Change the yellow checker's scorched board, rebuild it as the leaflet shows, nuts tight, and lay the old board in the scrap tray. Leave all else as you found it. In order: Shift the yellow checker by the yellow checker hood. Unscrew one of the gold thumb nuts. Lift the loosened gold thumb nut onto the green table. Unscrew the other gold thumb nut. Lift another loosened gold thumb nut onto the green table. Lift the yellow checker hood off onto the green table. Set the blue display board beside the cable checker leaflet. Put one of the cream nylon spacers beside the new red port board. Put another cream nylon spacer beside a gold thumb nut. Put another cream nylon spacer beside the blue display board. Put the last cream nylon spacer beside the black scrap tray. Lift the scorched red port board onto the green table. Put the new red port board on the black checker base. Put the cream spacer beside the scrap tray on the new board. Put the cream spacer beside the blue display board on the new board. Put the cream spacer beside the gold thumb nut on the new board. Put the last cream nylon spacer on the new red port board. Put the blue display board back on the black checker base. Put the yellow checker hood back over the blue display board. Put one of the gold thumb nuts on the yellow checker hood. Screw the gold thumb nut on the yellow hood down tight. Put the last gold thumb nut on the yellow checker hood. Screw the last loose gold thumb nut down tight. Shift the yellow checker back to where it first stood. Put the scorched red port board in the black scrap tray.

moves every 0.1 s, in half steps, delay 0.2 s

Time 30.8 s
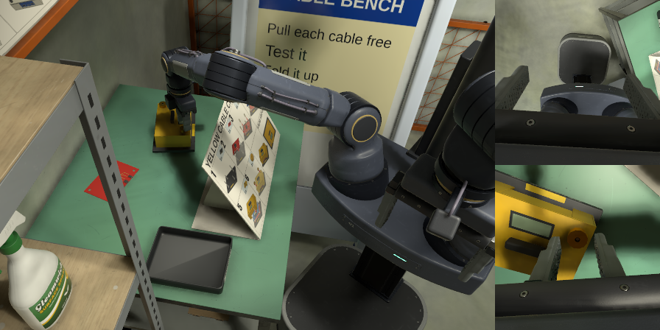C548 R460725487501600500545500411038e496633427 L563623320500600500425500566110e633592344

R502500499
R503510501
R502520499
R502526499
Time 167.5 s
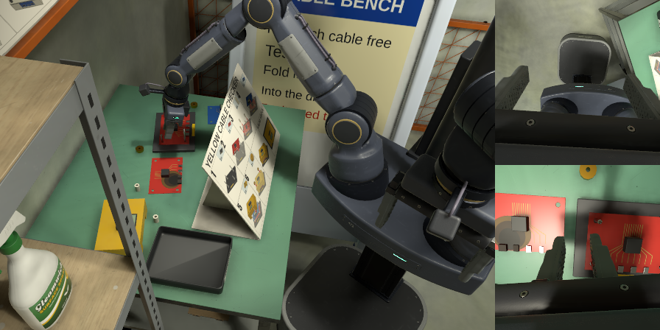C548 R447726473477597498475496597028e515613466 L563623320500600500425500566110e633592344

R501500386504482489500
R500500389504482489500
R501498386503482488500
R500498389503484488500
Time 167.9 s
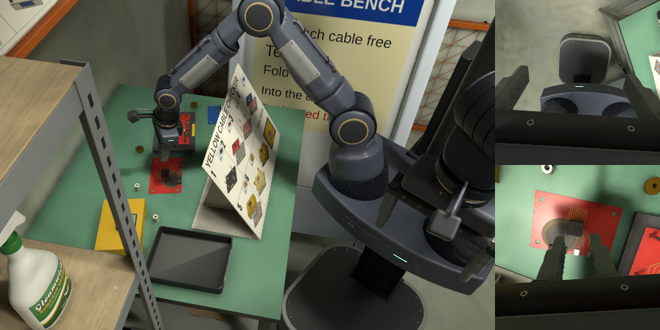C548 R447727447486599498460496592028e511613456 L564623320500600500425500566110e633592344

R500498389503484488500
R501502386503482488500
R501514391503482488500
R501528404501484488500
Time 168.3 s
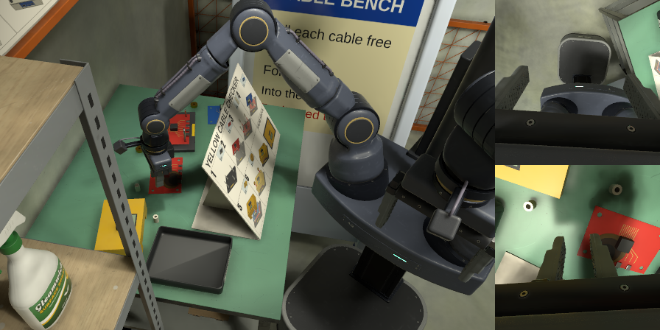C548 R446727423495600500449498586028e506616445 L564623320500600500425500566110e633592344

R502542444500490491500
R502548481
R504542500
R504530503
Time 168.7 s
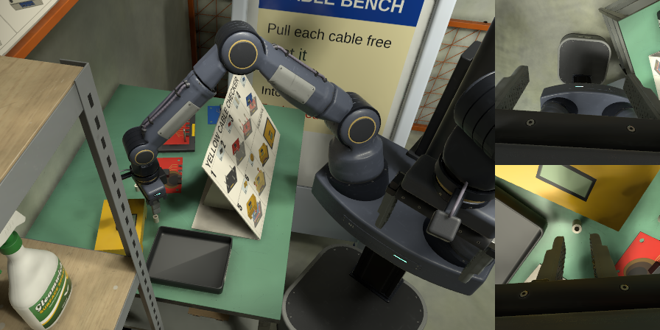C548 R446736413501600500444500583028e500625437 L563623320500600500425500566110e633592344

R503514501
hold
hold
R503498501
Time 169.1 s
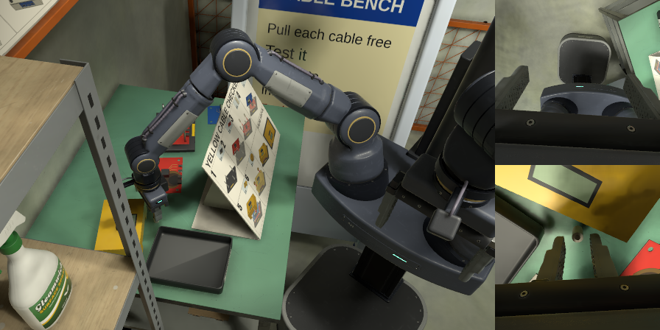C548 R446739413500600500444500583028e499627437 L564623320500600500425500566110e633592344

R503500501
R503512501
R502524499501498502500
R502530499
R502524499
R503514501
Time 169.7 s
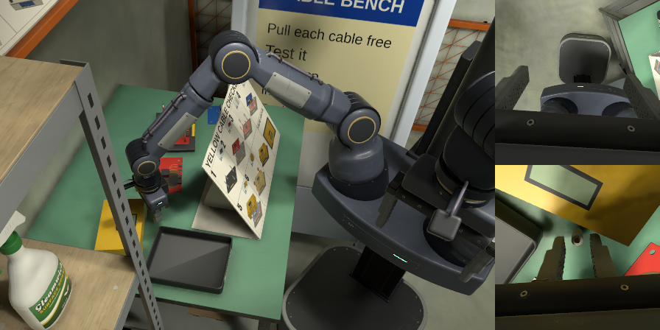C548 R446744413500600500443500582028e497630436 L563623320500600500425500566110e633592344

R503504501
hold
R502498499500500500472
hold
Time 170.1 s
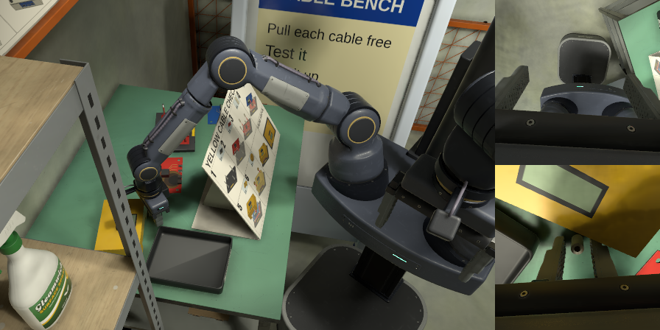C548 R446746413500600500443500582028e496631436 L564623320500600500425500566110e633592344

hold
R503496501
hold
hold
hold
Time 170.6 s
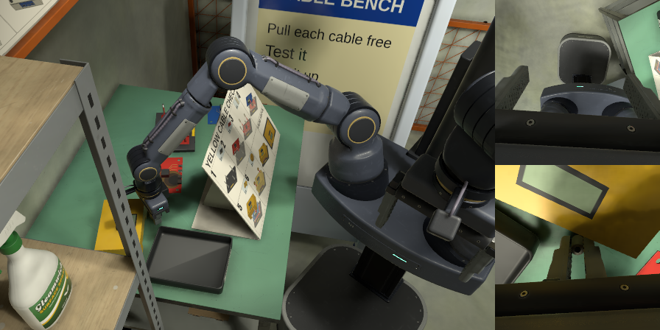C548 R446746413500600500443500582012e496631436 L564623320500600500425500566110e633592344

hold
R502494499
R503486501
R503460507
R506436522
R512430548
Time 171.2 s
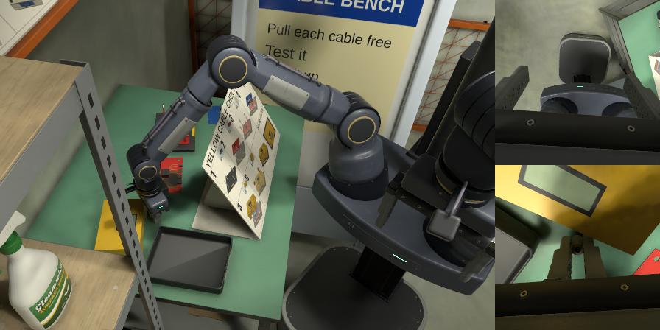C548 R446743414500600500443500582012e498629437 L563623320500600500425500566110e633592344

R515440573
R517456592
R520470601
R520478603
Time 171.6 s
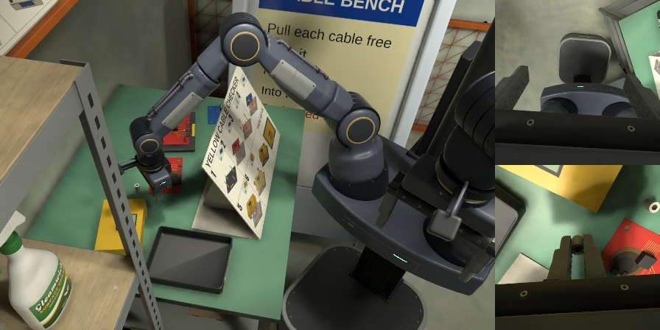C548 R449730428500600500443500582012e504619446 L564623320500600500425500566110e633592344

R520480603
R521480605
R519480606
R520480608
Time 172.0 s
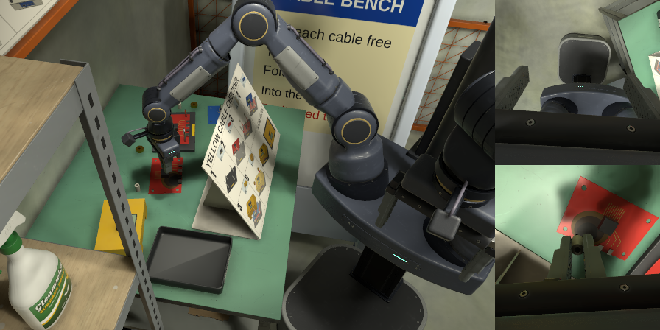C548 R453726452500600500443500582012e510614455 L564623320500600500425500566110e633592344

R520480603
R520480603
R520484603
R518498593
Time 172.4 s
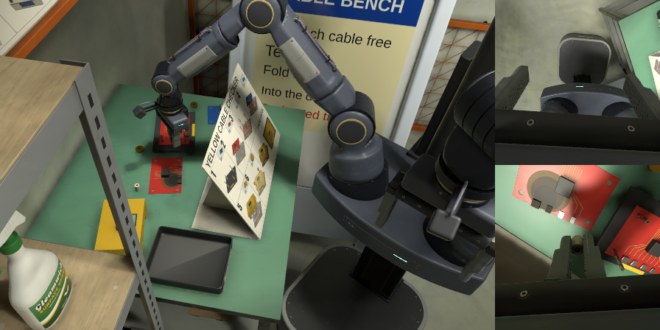C548 R456722471500600500443500582012e515612464 L564623320500600500425500566110e633592344

R515510579e504514536
R511516546
R506514517
hold
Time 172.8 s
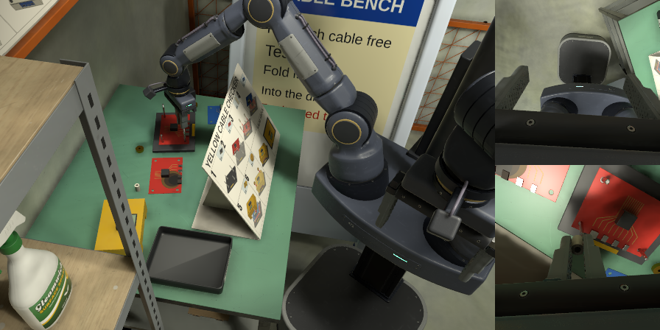C548 R459724487500600500443500582012e516614470 L564623320500600500425500566110e633592344

hold
R502498499
hold
hold
hold
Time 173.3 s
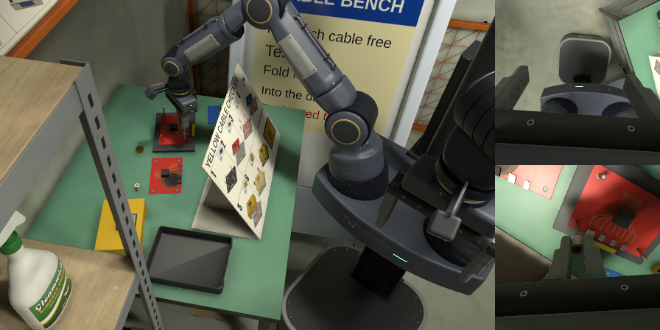C548 R459725487500600500443500582012e516615470 L564623320500600500425500566110e633592344

R502502499
R502504499
R502506499
R503504501
R504504500
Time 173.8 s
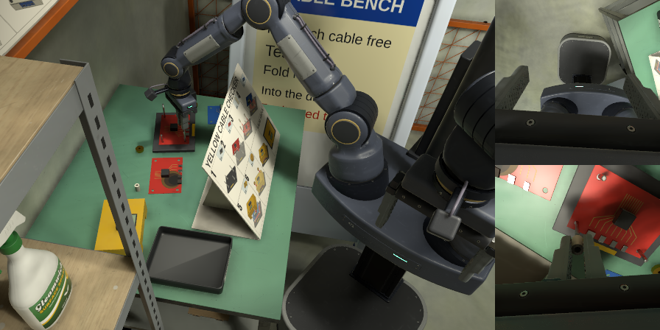C548 R459726487500600500443500582012e515615470 L564623320500600500425500566110e633592344

R504504500
hold
R503500501
hold
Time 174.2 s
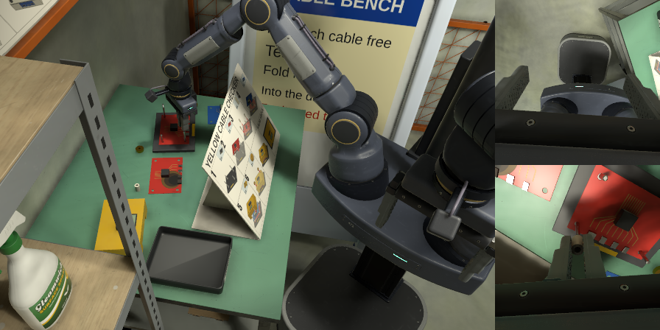C548 R459727487500600500443500582012e515616471 L564623320500600500425500566110e633592344

hold
R502512499
R502528499
R503538501
R503538501
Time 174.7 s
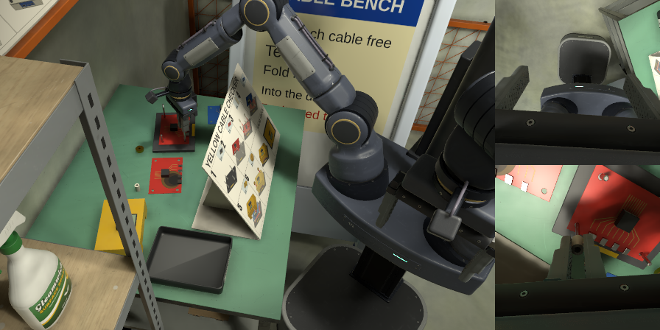C548 R459731487500600500443500582012e514618471 L564623320500600500425500566110e633592344

R503538501
R503536501
R503524501
R502510499498500501516
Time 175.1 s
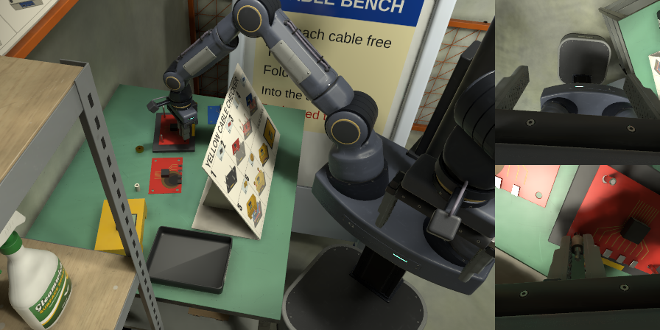C548 R459739487500600500443500582012e510622472 L564623320500600500425500566110e633592344

R502502499
hold
hold
hold
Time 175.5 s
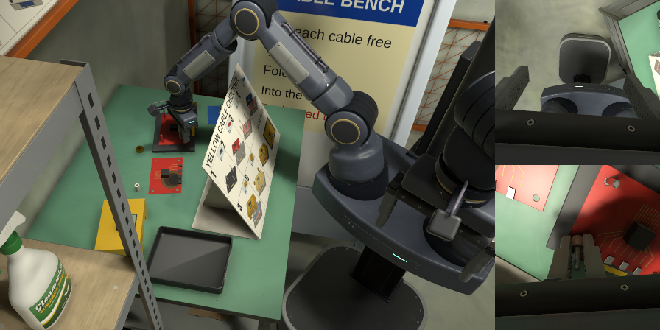C548 R459741487500600499443500582015e510624473 L564623320500600500425500566110e633592344

hold
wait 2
R503474501
R503450501
R502426499
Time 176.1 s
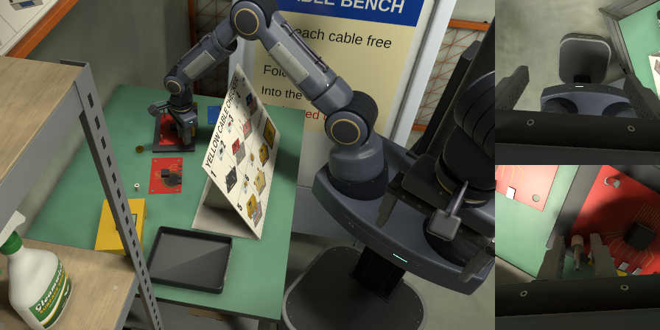C548 R459739487500600499443500582028e510623473 L563623320500600500425500566110e633592344

R504422505500502500500
R510440540500508500500
R518470575500512500500
R522502598500516500500
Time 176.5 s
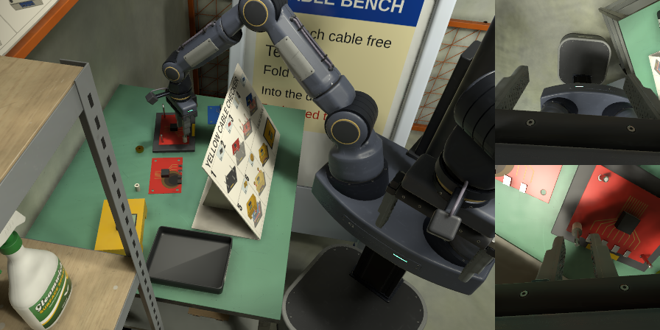C548 R459725490499600500445500583028e516615471 L564623320500600500425500566110e633592344

R524520606500518500500
R525530608500518500500
R525530608500516500500
R528530606500516500500
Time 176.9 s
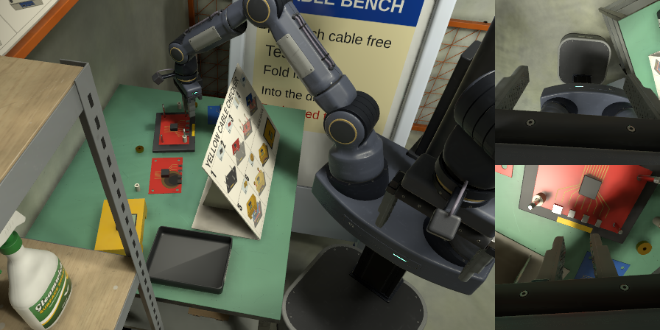C548 R464728511500600500455500590028e516620479 L563623320500600500425500566110e633592344

R535530601501516502500
R558522579501518502500
R582514552503518501500
R601508516502518499500
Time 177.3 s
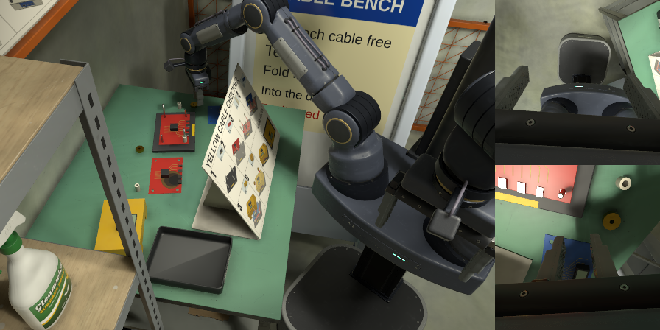C548 R470734530500600499465500594028e518628489 L563623320500600500425500566110e633592344

R611508491500516500500
R610510481500516500500
R613510477500518500500
R613510477500516500500
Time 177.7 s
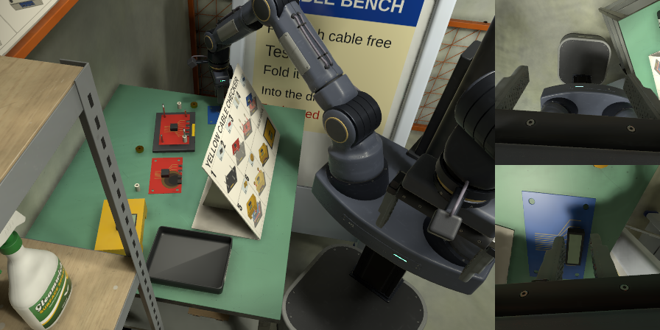C548 R490736533500600500477500597028e525620489 L564623320500600500425500566110e633592344

R609510477500516500500
R590508479500514500500
R566506486500510500500
R537502494
